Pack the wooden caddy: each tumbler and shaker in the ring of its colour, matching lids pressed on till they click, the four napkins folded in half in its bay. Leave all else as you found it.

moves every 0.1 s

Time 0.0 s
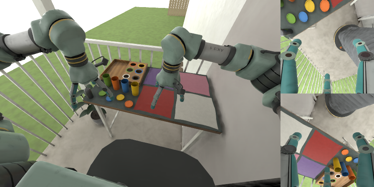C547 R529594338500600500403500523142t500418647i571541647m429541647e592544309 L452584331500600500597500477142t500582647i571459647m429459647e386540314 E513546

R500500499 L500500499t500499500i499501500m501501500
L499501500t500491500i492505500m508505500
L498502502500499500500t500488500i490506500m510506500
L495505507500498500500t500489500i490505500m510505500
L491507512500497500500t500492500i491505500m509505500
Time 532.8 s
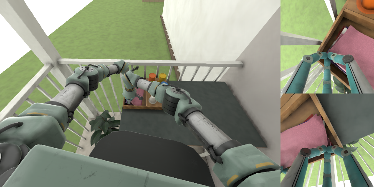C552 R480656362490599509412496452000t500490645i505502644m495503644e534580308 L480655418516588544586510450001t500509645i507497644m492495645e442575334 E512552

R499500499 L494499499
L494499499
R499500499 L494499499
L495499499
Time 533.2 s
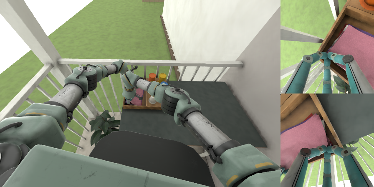C552 R480656362490599509412496452000t500490645i505502644m495503644e534580308 L478655418516588544586510450001t500509645i507497644m492495645e441575333 E512552

R500499500 L496499499
hold
R500499499
hold
hold
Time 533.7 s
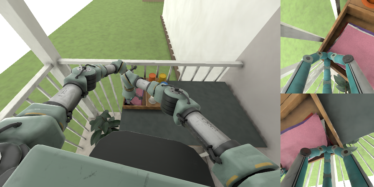C552 R479656363490599509412496452000t500490645i505502644m495503644e533580308 L477655418516588544586510450001t500509645i507497644m492495645e440575333 E512552

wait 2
R500500499
R499500499 L500499498
R498500499 L500500498
R497500498
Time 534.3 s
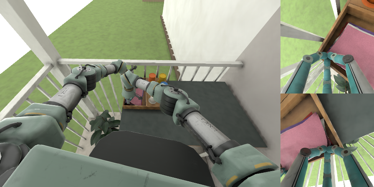C552 R479656363490599509412496452000t500490645i505502644m495503644e532580308 L476655418516588544586510450001t500509645i507497644m492495645e440575333 E512552

R497500498
R498500499t500510495 L500500498i488506492
R499500499t500506497i494497496m507496495 Lt500494496i493504495m509505494
Rt500497500i503503501m497502500 Lt500503500i502498500m499500499
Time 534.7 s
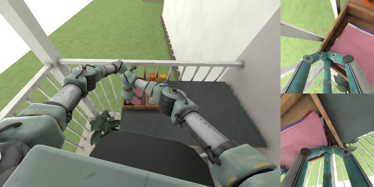C552 R478656363490599509412496452000t500490645i505502644m495504644e530580308 L476656418516588544586510450001t500509645i507497644m492495645e440575333 E512552

Rt500492501i510507502m490505502 Lt500510501i509494502m492496501
Rt500491502i512507503m488506503 Lt500511502i510493503m491495502
Rm491505502
Ri504502501m496502501 Lt500503500i504498501
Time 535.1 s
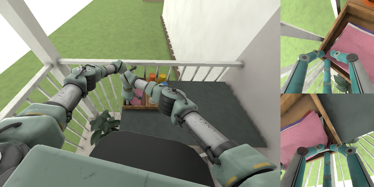C552 R478656363490599509412496452020t500482647i515509646m485509647e530580308 L476656418516588544586510450020t500519647i515491646m485491646e440575333 E512552

Rt500499500
Rt500498500i502501500m498501500 Lt500502500i502499500m498498500
Li502499500
R501499499t500497500i503502500m497502500 L501498499t500504500i504498500m496498500
R501498499t500497500i503502500m497502500 Lt500503500
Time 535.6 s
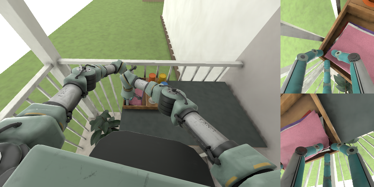C552 R478656363490599509412496452027t500478647i519511646m481511647e530580308 L476656418516588544586510450028t500523646i519489647m481489647e440575333 E512552

Rt500497500i503502500m497502500 L501497498t500503500i504498500m496498500
R501497498t500496500i504502500m496502500 L500497498t500503500i503498500m497498500
R502497498 L500496497t500504500i504498500m497498500
R503495497t500495500i504502500m496502500 L500495497t500504500i504498500m496498500
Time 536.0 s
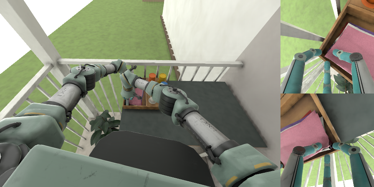C552 R478655363490599509412496452036t500474647i522513646m478513647e531579308 L476655418516588544586510450037t500527647i523487647m477487647e439574333 E512552

R504494497 L500493497t500504500i503498500
R505491497t500495500i504502500m496502500 L501490496t500504500i503498500m496498500
R506487496i503502500m497502500 L501487495
R508483495 L501483494
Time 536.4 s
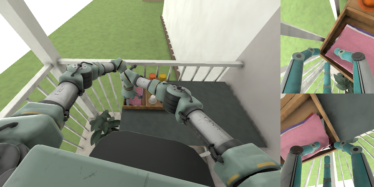C552 R479652362490599510412496452044t500469647i526515646m474515647e535578309 L476652417516588544586510450045t500531647i526485647m474485647e437572334 E512552

R510480495 L500479494
R511479495 L501478493
R510479495 L500479493
R509482495 L501483493
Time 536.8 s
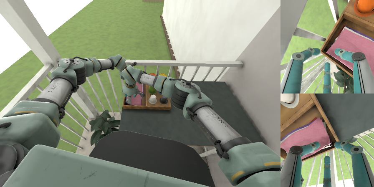C552 R482645361490599510412496452046t500469647i527516646m473516647e543575312 L476645416516588545586510450046t500531647i526485647m473485647e431567335 E512552

R507486495 L500486495
R505491497 L501491496
hold
hold
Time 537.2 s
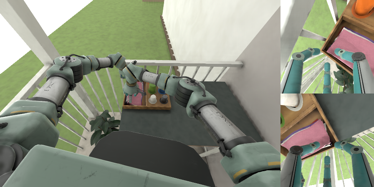C552 R484641360490599510412496452046t500469647i527516646m473516647e546573313 L476641415516588544586510450046t500531647i526485647m473485647e429564335 E512552

L500499499
hold
Rt500503500i497498500m503498500
R500502499500500501500t500505499i495497499m505497499
R499504500t500504500i498499500m503498500
R502508502500500502500t500502499i498499499m502499499
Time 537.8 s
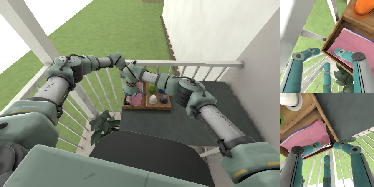C552 R484642360490599509412495452038t500473647i524514646m477513646e546573313 L476641415516588544586510450046t500531647i526485647m473485647e429564335 E512552

R505510503t500506498i494496498m506496498
R507511505501500502500t500505500i497498500m504498500
R507512506501500503500t500503501i498499501
R507512505t500502501i499499501m502499501
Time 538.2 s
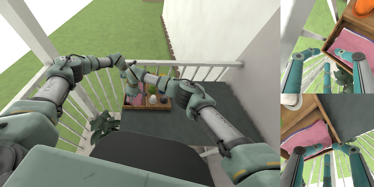C552 R486646362487599510413494452030t500477646i520512646m480511646e547576312 L476641415516588544586510450046t500531647i526485647m473485647e429564335 E512552

R507513504500500503500t500504501i497499501m503498501
R506512504500500503500t500505500i496498500m504498500
R506513503500500503500t500505500i493496500m504498500
R504513502500500503500t500506500i496497500m505497500
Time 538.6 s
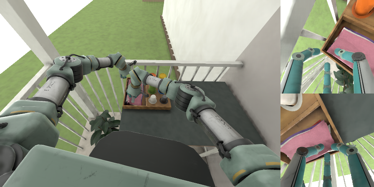C552 R487650364484598510413491452023t500481647i518510646m483510647e547579311 L476641415516588544586510450046t500531647i526485647m473485647e429564335 E512552

R503513501t500505500i496498500
R501512500501500502500t500505500i496498500m504497500
R500512499501500502500t500504500i496498500m505497500
R498511499501500502500i496498500
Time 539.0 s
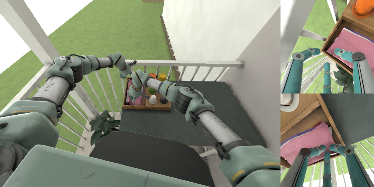C552 R488655364481598510413488452010t500488647i512507647m488506647e547582310 L476641415516588544586510450046t500531647i526485647m473485647e429564335 E512552

R497510499500500502500t500504498i495497498m505497498
R493508499500500502500t500501500i498499500m501500500
R491507499
R488506499500500501500t500499501
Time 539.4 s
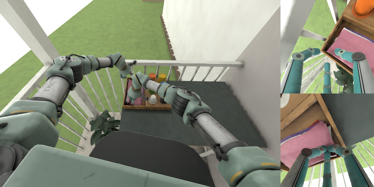C552 R486658365479597510413486452004t500490647i509505646m492505646e544584309 L476641415516588544586510450046t500531647i526485647m473485647e429564335 E512552

R487505499500500501500
R486503499
R487503499
R487502499
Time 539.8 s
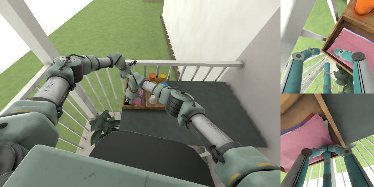C552 R481659365478597509414485452005t500490647i509505647m491505647e538584308 L476641415516588544586510450046t500531647i526485647m473485647e429564335 E512552

R489503499
R491502499
R494502499
hold
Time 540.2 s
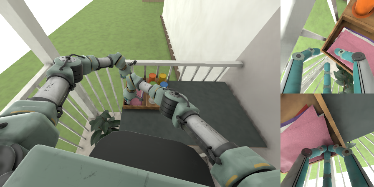C552 R477660365478597509414486452005t500490647i509505647m491505647e532583306 L476641415516588544586510450046t500531647i526485647m473485647e429564335 E512552

hold
hold
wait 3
R501499498
hold
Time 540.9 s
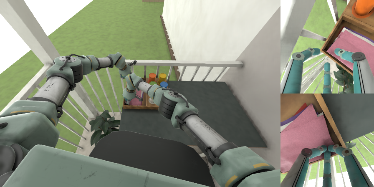C552 R477661365478597509414486452005t500490647i509505647m491505647e532583306 L476641415516588544586510450046t500531647i526485647m473485647e429564335 E512552

hold
hold
R502501499
R502502500
R504502500
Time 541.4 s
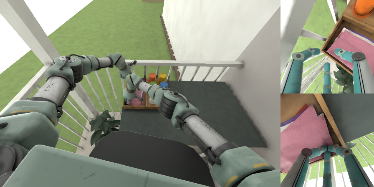C552 R477661365479597509414486452005t500490647i509505647m491505647e532584306 L476641415516588544586510450046t500531647i526485647m473485647e429564335 E512552

R505502500
R507501500
R507501500
R507500500
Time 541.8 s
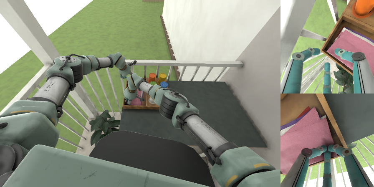C552 R479662366478597509414486452005t500490647i509505647m491505647e533584306 L476641415516588544586510450046t500531647i526485647m473485647e429564335 E512552

R506500500
hold
hold
R502499499
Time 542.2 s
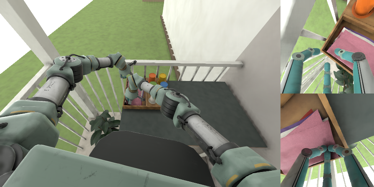C552 R480662366478597509414486452005t500490647i509505647m491505647e534584307 L476641415516588544586510450046t500531647i526485647m473485647e429564335 E512552

hold
R501499499
hold
hold
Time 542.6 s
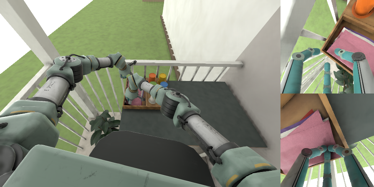C552 R480661366478597509414486452005t500490647i509505647m491505647e534584307 L476641415516588544586510450046t500531647i526485647m473485647e429564335 E512552

R503500498
R505500498
R509500498
R510499498
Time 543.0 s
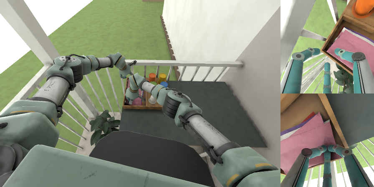C552 R482662366478597510414486452005t500490647i509505647m491505647e536584307 L476641415516588544586510450046t500531647i526485647m473485647e429564335 E512552

R512500498
R512500498
R511501498
R510501498
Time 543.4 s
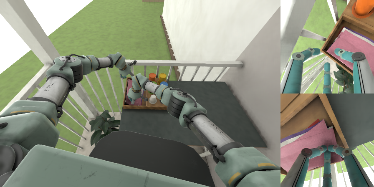C552 R486662366479597510414486452005t500490647i509505647m491505647e541585308 L476641415516588544586510450046t500531647i526485647m473485647e429564335 E512552

R508501498
R506501498
R504501499
hold
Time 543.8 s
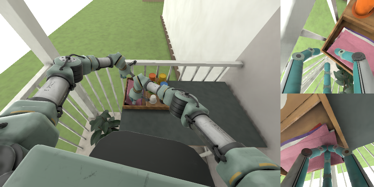C552 R488662366479597510414486452005t500490647i509505647m491505647e543586308 L476641415516588544586510450046t500531647i526485647m473485647e429564335 E512552

hold
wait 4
R501501499
R501501500
hold
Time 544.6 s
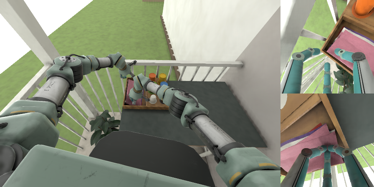C552 R488663366478597509414486452005t500490647i509505647m491505647e543586308 L476641415516588544586510450046t500531647i526485647m473485647e429564335 E512552

R500501500
R501501500
hold
R501501499
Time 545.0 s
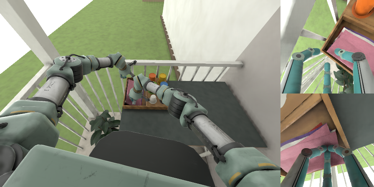C552 R488663366478597509414486452005t500490647i509505647m491505647e542586308 L476641415516588544586510450046t500531647i526485647m473485647e429564335 E512552

hold
hold
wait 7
R501500499
R502501500
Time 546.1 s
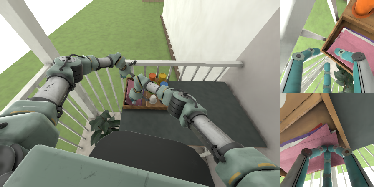C552 R488663367478597510414486452005t500490647i509505647m491505647e542586307 L476641415516588544586510450046t500531647i526485647m473485647e429564335 E512552

R503501500
R504501500
R505500500t500499500
R506500500
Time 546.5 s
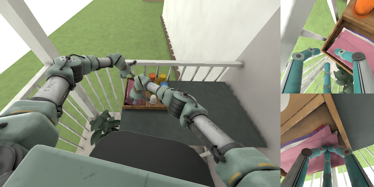C552 R489664367478597509414486452004t500490646i509506647m491505647e542586307 L476641415516588544586510450046t500531647i526485647m473485647e429564335 E512552

R506500500
R506500500
hold
R503500500
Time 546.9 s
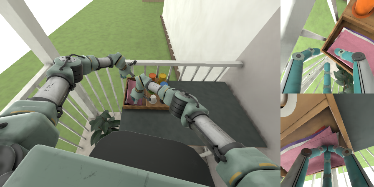C552 R491664368478597510414486452004t500490646i509506647m491505647e543586308 L476641415516588544586510450046t500531647i526485647m473485647e429564335 E512552

Rt500498500
Ri501499500
Rt500498501
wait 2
R501499498 L500499498
R501497498 L500499497
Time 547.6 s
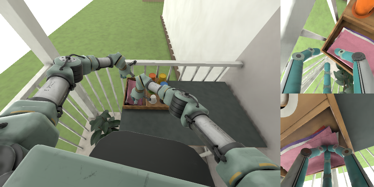C552 R491664368478597510414486452005t500489647i509505646m491505647e543586308 L476641415516588544586510450046t500531647i526485647m473485647e429564335 E512552

R501495498 L500497496
R501492499t500495500i503503500m496502500 L499496494
R501489499t500497500 L499494493
R501486498 L498493491
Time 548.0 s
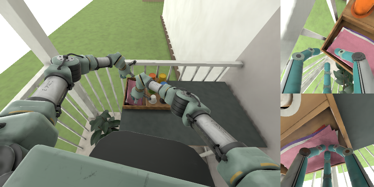C552 R491661368478597510414486452011t500486647i511506646m489507647e545585308 L476640413516588544586510450046t500531647i526485647m473485647e427563334 E512552

R501483498t500498500i503502500m497502500 L498492489
R501479498t500497500i504502500m496502500 L497491488
R501476497t500495500i504502500m496502500 L497490486
R503475495t500497500e516493503 L497489484
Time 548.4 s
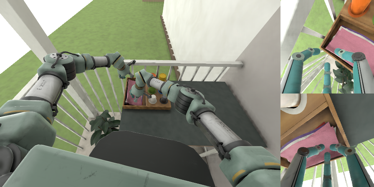C552 R491655367478597510414486452018t500483647i515509646m485509647e549582310 L475637410516588545586510450046t500531647i526485647m473485647e423560334 E512552

R505474492t500495500i505503500m495503500e519492504 L496489481
R507474489i503502500m497502500e524493502 L496489479t500503500i503498500m498499500
R510475487t500494500i506503500m495503500e527491502 L496490479498498500500
R512477484t500497500i503502500 L497492480497496500500t500504500i504498500m497498500
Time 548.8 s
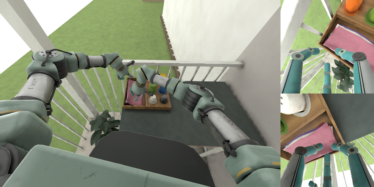C552 R493646364478597510414486452028t500477647i519511646m481511647e557579311 L473634403515588544586510450050t500533647i528484647m472484647e416556332 E512552

R513478483t500494500i506503500m494503500 L498493482496494500500t500504500i504498500m496498500
R513481482 L498495483495494500500m497498500
R509487487 L499497488496495500500
L500498493
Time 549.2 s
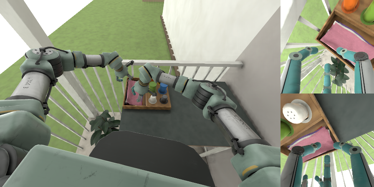C552 R497639359478597510414486452040t500472647i524514646m476514647e566577312 L472632398513590541589507456057t500537647i532482647m468482647e414554331 E512552

R501498497
hold
hold
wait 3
L501500500
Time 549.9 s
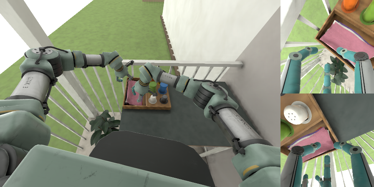C552 R497639359478597510414486452041t500472647i525514646m475514647e566576312 L472632397512591540590507457058t500537647i532482647m468482647e414554332 E512552

hold
hold
hold
R505493493t500497500i502502500m498502500 L499498492498497499500t500503500i502499500m497498500
R511487487t500496500i503502500m497502500 L498497485496495499500t500504500i503498500m496498500
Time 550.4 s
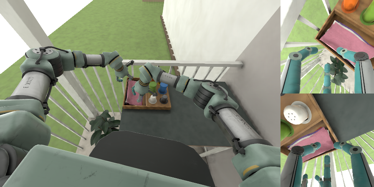C552 R497638358478597509414485452042t500471647i525514646m475514647e567576312 L472632397512591540590507457059t500538647i532481647m468481647e414554332 E512552

R516483483t500494500i505503500m495503500 L498496479495493499500t500505500i505497500m495497500
R518483481t500497500i503502500m497502500 L498496477495493500500t500503500i503498500m497498500
R519484482t500495500i505503500m495503500 L497497477494492500500t500505500i505497500m496497500
R520486482i503502500m497502500 L497497477494492500500m497498500
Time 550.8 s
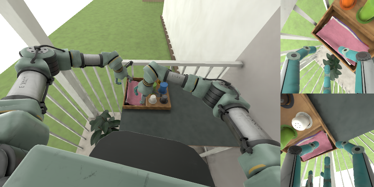C552 R502633354478597510414486452051t500466647i529517647m471517647e576574311 L472631391510593536593504464068t500542647i536479647m464479647e412552331 E512552

R522488483499503499500t500494500i505503500m495503500 L497497477494492499500t500506500i505497500m495497500
R523489483498505498500t500497500i503501500m497501500 L497496477494493499500t500503500
R524491484498507498500t500494500i506503500m494503500 L497496477494493500500t500506500i505497500m494497500
R524493485498507497500t500497500i503502500m497502500 L497496477494493500500t500503500m496498500
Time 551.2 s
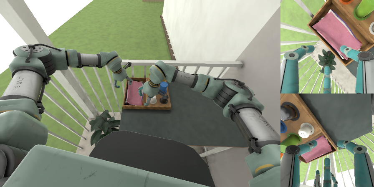C552 R510629348480597510412486455062t500461647i534519647m466519647e584572309 L470630383508595530596500472079t500547647i541476647m459476647e409550330 E512552

R525495485498507497500t500493500i506504500m494504500 L497497477494492500500t500506500i505497500m495497500
R526496486497506497500t500497500i503502500m497502500 L497498477494492499500t500503500m497498500
R527496486497506498500t500493500i506503500m494503500 L498497477495492499500t500506500i506497500m495497500
R527497486498506498500t500497500i503502500m497502500 L497497477495493500500t500504500i503498500
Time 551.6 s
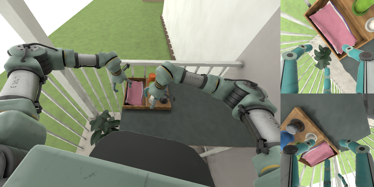C552 R520627343484598508408488464075t500454647i539523647m461523647e592570307 L469629375506597523598498483091t500554647i546473647m454473647e407549329 E512552

R527497486498506498500t500493500i506503500m494503500 L497497476495494500500t500506500i506497500m494497500
R526497486498506497500t500497500i503502500m497502500 L497497475495496501500i503498500m497498500
R526497486498506497500t500493500i506504500m494504500 L497497474495497501500t500506500i506497500m494497500
R526497486498506497500t500497500i504502500m496502500 L497497475495497501500t500503500i503498500m497498500
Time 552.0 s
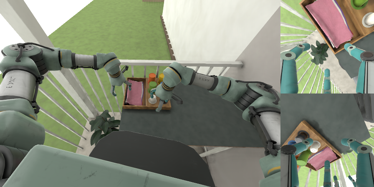C552 R528626339487599507405490470085t500449647i544525647m456525647e599568303 L468628367505598519599498488102t500559647i551471647m449471647e405548327 E512552

R527497486498506497500t500493500i506504500m494504500 L497497474495497501500t500506500i506497500m494497500
R527496486498506498500t500496500i504502500m496502500 L497497475496497501500t500503500i502498500m498499500
R527497487498506498500t500493500i506503500m494503500 L497497474496497501500t500506500i505497500m494497500
R527497487498506498500t500497500i503502500m497502500 L497497475496497501500t500502500i502498500m498499500
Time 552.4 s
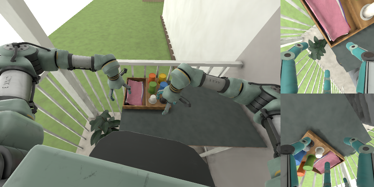C552 R537625334491599506403492477098t500442647i549529647m451529647e606567299 L467627359503599514600498492113t500564647i556468647m445468647e403547326 E512552

R526497487498506497500t500494500i506503500m494503500 L497497474495497501500t500506500i506497500m494496500
R526497486498506497500t500498500i503502500m497502500 L497497475495497500500t500503500i503498500m498498500
R526497486498506497500t500493500i506503500m494503500 L497497475496497500500t500507500i506497500m494496500
R527497486497506497500t500498500i502501500m498501500 L497498476496497501500t500503499i503499499m497499499
